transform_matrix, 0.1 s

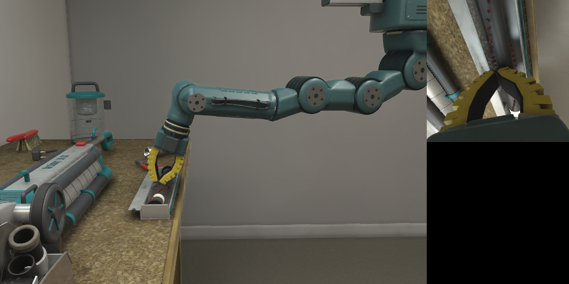R 668 102 39, 34 0 -94, -94 0 -34, 0. Base. Camera 553 1044 331, -3 -98 -20, -100 3 0
matrix: -0.005 -0.942 0.337 0.668 -1.000 0.005 -0.003 0.102 0.001 -0.337 -0.942 0.039; gripper: 0.000
base: 0.000 0.000 0.000

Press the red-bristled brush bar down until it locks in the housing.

matrix: -0.005 -0.948 0.317 0.664 -1.000 0.004 -0.004 0.102 0.003 -0.317 -0.948 0.037
